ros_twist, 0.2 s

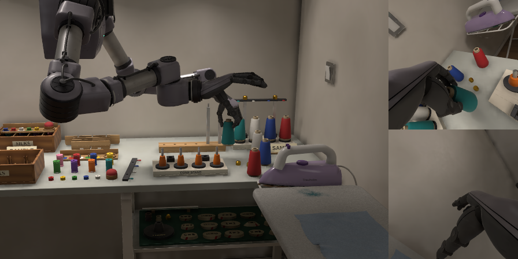R 506 -353 419, 80 -19 -57, 58 4 81, 96, tips 15 -12 123, 26 105 124, 5 106 125, -16 106 122, -40 102 103. L 577 360 165, 1 0 -100, -92 40 -1, 36, tips 15 -19 124, 22 -69 125, 5 -70 125, -11 -40 60, -27 -38 55. Base. Camera 213 -1674 704, 10 96 -26, 99 -10 1

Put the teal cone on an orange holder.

right_twist: {linear: {x: 0.000, y: 0.000, z: 0.000}, angular: {x: 0.00, y: 0.00, z: 0.00}}
right_gripper: {position: 0.096}
right_thumb: {thumb_x: 0.000, thumb_y: 0.000, thumb_z: 0.000}
right_index: {index_x: 0.000, index_y: 0.000, index_z: 0.000}
right_middle: {middle_x: 0.000, middle_y: 0.000, middle_z: 0.000}
right_ring: {ring_x: 0.000, ring_y: 0.000, ring_z: 0.000}
right_little: {little_x: 0.000, little_y: 0.000, little_z: 0.000}
left_twist: {linear: {x: -0.177, y: -0.080, z: 0.103}, angular: {x: 0.00, y: 0.02, z: -0.66}}
left_gripper: {position: 0.021}
left_thumb: {thumb_x: 0.000, thumb_y: -0.005, thumb_z: 0.000}
left_index: {index_x: 0.000, index_y: 0.007, index_z: 0.000}
left_middle: {middle_x: 0.000, middle_y: 0.000, middle_z: 0.000}
left_ring: {ring_x: 0.000, ring_y: -0.005, ring_z: -0.013}
left_little: {little_x: 0.000, little_y: 0.000, little_z: -0.005}
cmd_vel: {linear: {x: 0.000, y: 0.000}, angular: {z: 0.00}}
